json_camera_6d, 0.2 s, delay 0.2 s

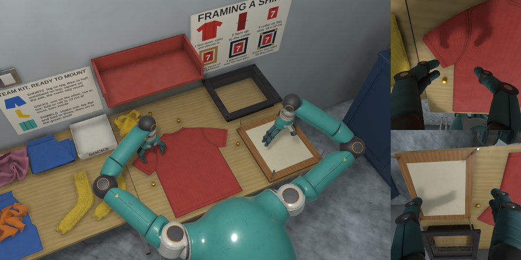R 377 29 1583, -1 59 81, -91 33 -25, 126, tips 0 -75 146, 12 74 147, -12 74 147. L -199 115 1635, -1 60 80, 92 -32 24, 66, tips 0 44 146, 12 -39 147, -12 -39 147. Base. Camera 1491, 1 -59 -81
{"right": {"position": [0.377, 0.029, 1.583], "rotation": [0.410, 0.740, -0.533, -0.912, 0.326, -0.249], "gripper": 0.126, "thumb": [0.000, -0.075, 0.146], "index": [0.012, 0.074, 0.147], "middle": [-0.012, 0.074, 0.147]}, "left": {"position": [-0.199, 0.115, 1.635], "rotation": [-0.400, -0.738, 0.543, 0.916, -0.318, 0.243], "gripper": 0.066, "thumb": [0.000, 0.044, 0.146], "index": [0.012, -0.039, 0.147], "middle": [-0.012, -0.039, 0.147]}, "base": [0.000, 0.000, 0.000]}

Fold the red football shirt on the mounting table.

{"right": {"position": [0.377, 0.029, 1.583], "rotation": [0.410, 0.740, -0.533, -0.912, 0.326, -0.249], "gripper": 0.126, "thumb": [0.000, -0.075, 0.146], "index": [0.012, 0.074, 0.147], "middle": [-0.012, 0.074, 0.147]}, "left": {"position": [-0.237, 0.122, 1.662], "rotation": [-0.401, -0.739, 0.541, 0.916, -0.317, 0.246], "gripper": 0.045, "thumb": [0.000, 0.030, 0.146], "index": [0.012, -0.031, 0.147], "middle": [-0.012, -0.031, 0.147]}, "base": [0.000, 0.000, 0.000]}
